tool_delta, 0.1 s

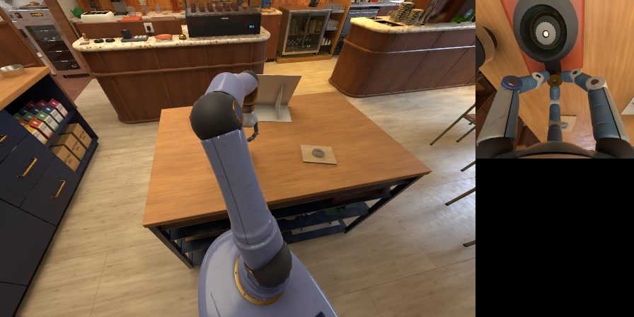R 32 512 580, -1 100 0, 54 0 84, 19, tips 0 -18 146, 15 10 146, -14 8 145. Base. Head -30 48. Camera 645, 0 74 67, 100 0 0

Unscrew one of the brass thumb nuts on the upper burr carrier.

R500500499500500446485t500513494i486489492m513492493 B500500500
